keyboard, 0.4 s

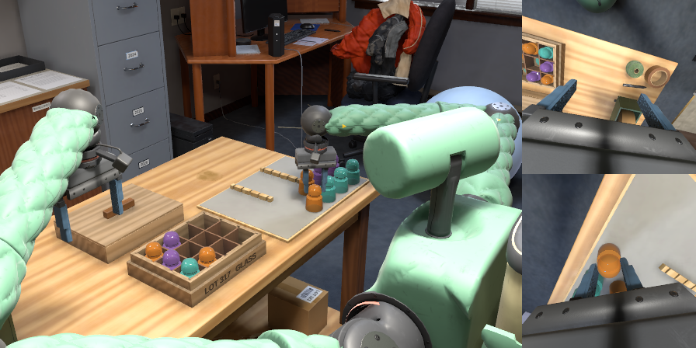R 145 804 1570, 0 100 0, -99 0 -12, 40. L -320 557 967, 0 100 0, -58 0 -81, 110. Base. Camera 883, -1 43 90, 100 2 0

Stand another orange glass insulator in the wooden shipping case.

R> a2 r52 s2 x10 L> w1
